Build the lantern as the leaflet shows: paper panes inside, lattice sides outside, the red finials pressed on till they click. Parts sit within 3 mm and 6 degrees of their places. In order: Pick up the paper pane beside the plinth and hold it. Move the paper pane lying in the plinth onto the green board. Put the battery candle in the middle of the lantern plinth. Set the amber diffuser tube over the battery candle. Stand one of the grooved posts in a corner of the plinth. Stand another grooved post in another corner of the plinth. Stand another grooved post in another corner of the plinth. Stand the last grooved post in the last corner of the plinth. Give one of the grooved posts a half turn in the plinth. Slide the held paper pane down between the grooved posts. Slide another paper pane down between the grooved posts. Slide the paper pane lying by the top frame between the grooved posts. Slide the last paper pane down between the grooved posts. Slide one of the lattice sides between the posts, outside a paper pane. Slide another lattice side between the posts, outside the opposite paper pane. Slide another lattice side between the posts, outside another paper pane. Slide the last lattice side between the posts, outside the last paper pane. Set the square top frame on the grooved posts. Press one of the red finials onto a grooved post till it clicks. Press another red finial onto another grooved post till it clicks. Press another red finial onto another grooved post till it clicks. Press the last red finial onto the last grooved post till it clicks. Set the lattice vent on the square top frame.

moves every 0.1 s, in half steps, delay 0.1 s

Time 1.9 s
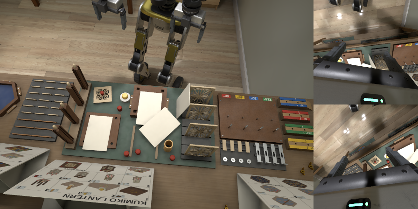C564 R456665427500600500590500457110e407621479 L534668414500600500590500457110e602613438

hold
R500494500 L500496500
R500482500e500482500 L500482500e500482500
R500466500e500464500 L500466500e500464500
R500454500e500456500 L500454500e500456500
R500448500e502454501 L500448500e499456502
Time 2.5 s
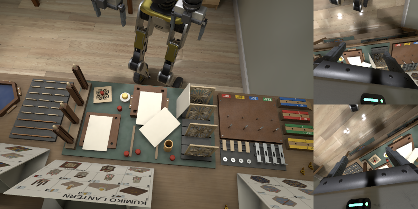C564 R456660427500600500590500457110e407617479 L534663414500600500590500457110e602609438

R500450500e502456501 L500450500e499456502
R500458500e500460500 L500458500e500458500
R500462500e500460500 L500462500e500460500
R500464500e500462500 L500464500e500460500
R500474500e496466498 L500472500e501464498
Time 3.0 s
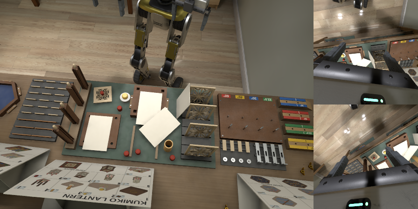C564 R456647427500600500590500457110e407605479 L534651414500600500590500457110e602598438

R500490500e496480498 Le502480496
hold
hold
hold
hold
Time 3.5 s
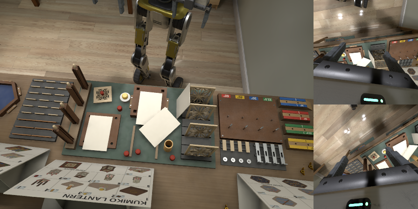C564 R456645427500600500590500457110e407601479 L534648414500600500591500457110e602593438

R500498500
hold
L504498497500496500500
L509498496499492502500
L512496495498490504500e512506511
L515496492500486504500e513504514
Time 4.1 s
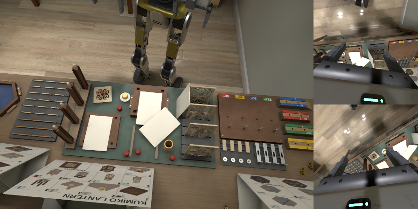C564 R456645427500600500590500457110e407601479 L535648414499600500592501461110e603594438

L518496491500482504500e517506516
L521496491500480504500e518510517
L524494488499478506500e522514518
L527494487501474507500e524516519
L529496488502472508500e526520519
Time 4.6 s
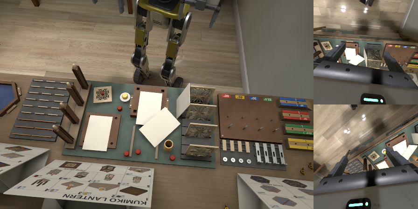C564 R456645427500600500590500457110e407601479 L541647411494600499598506479110e608596443

L528498490502470510500e528524519
L528500490503470511500e530528520
L528504490505468512500e528532519
L526506489506468514500e526536519
L523506492508468515500e526540516
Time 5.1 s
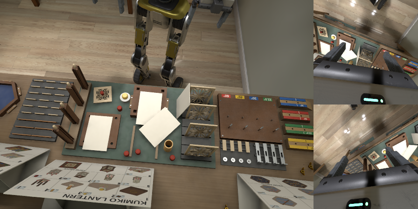C564 R456645427500600500590500457110e407601479 L549647408484599499598517508110e616604448

L520508492510468515500e524542510
L514512494510470515500e520546506
L510516494512472515500e517550502
L503518495515474515500e514552496
L496518495515476515500e507548490
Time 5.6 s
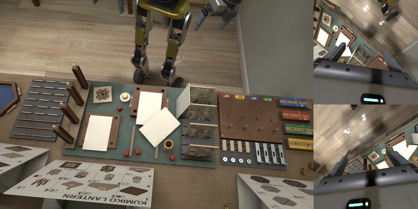C564 R456645427500600500590500457110e407601479 L553650406468595502588529537110e622616451

L488518496516478513500e505548487
L482518495517480511500e500546479
L475518496518482509500e494544472
L470514498518484509500e490540468
L465512497517488507500e485536465
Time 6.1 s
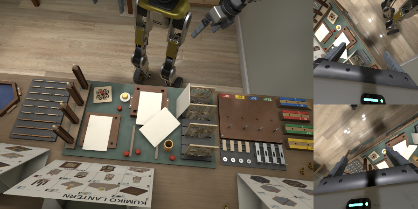C564 R456645427500600500590500457110e407601479 L548655405457590510576530558110e622629446

L462510498517490502500e480530460
Re500494500 L460508499514492499500e476518460
L459506501513492498500e474510459
Re502500501 L456504502512492495500e469504456
Re502502501 L458502503510494489500e468494458
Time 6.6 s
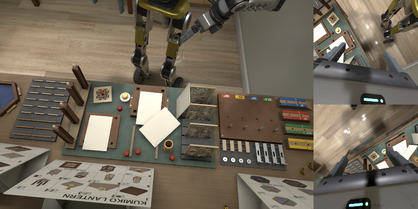C564 R456645427500600500590500457110e407600479 L537657405455587518570522568110e617636436

Re503502499 L462498500507494488500e467486460
L466498500505494487500e467482464
L470498502503492486500e468476470
L473496499500492482500e471468473
L479494498499490481500e470468475
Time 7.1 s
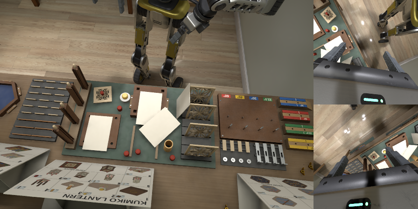C564 R456645427500600500590500457110e407600479 L528657405465592520567509574110e608632425

L483492498498490483500e472464481
L488494496496490482500e475458487
L492492494494488481500e476458490
L495490493493486483500e477460492
L498490492491486482500e480464494
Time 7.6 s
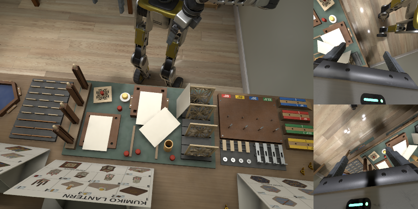C564 R456645427500600500590500457110e407600480 L524655404481597514560500580110e601622420

L500492491491488484500e483464498
L503490490491488486500e486464501
L505490491493488487500e488466505
L506492492493488487500e488470505
L506492494494490490500e491476504
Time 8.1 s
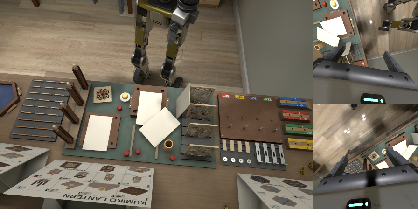C564 R456645427500600500590500457110e407600480 L525652401493600506549498587110e596612420

L506490494493492492500e493476505
L506492494494494494500e495484504
L503496495496494495500e496488503
L502498496
hold
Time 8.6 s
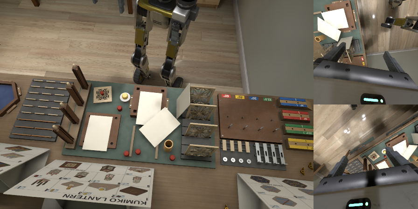C564 R456645427500600500590500457110e407600480 L526651400500600500543500590110e594606421

hold
hold
B506500505
B518500516
B531501528
L501504494 B543502539
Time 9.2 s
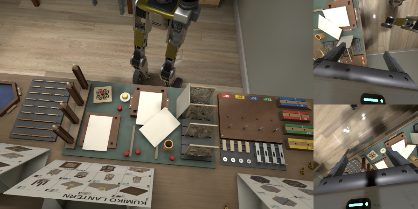C564 R457645422500600500592500460110e406600475 L528650397499600500540500592110e595606420

R502502496 B552502547
B558502552
B561503555
R501500498 B562503555
B558503553
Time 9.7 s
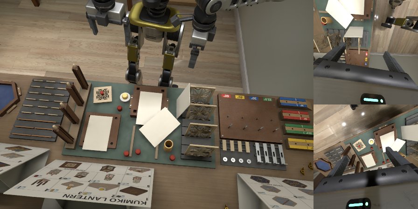C564 R464645385500600500598500478110e405600430 L539650373500600500522500598110e600606410

B552503547
B543502539
B532501529
B518500518
R497498505 L498498504
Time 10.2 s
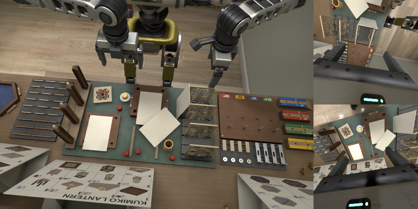C564 R476645356500600500600500493110e411600389 L551651356499600500507500600110e607606401

R497498505
hold
hold
hold
hold
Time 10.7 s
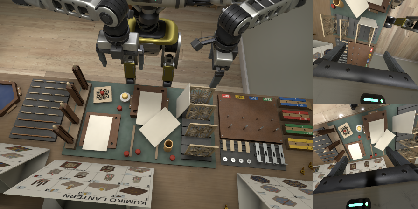C564 R476645357500600500600500493110e411600387 L551651356499600500507500600110e607606401

hold
R470494500 L476504485506480501500
R440490502 L452512468511460501500
R418502502 L436534462512452502500
R410520502 L436554462512454502500
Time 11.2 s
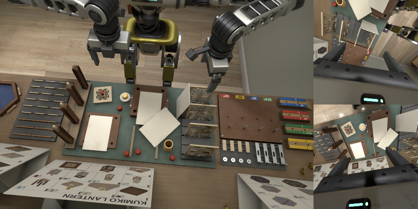C564 R467644357500600500600500493110e406601389 L545652352498600505488495599110e602604396

R410532504e430526538 L441570462511458501500
R412536503 L444576464510462503500
R412540503 L447580467508464502500
R414544504 L450584471508468502500e454526458
R417548503 L455588474506472501500e456526463
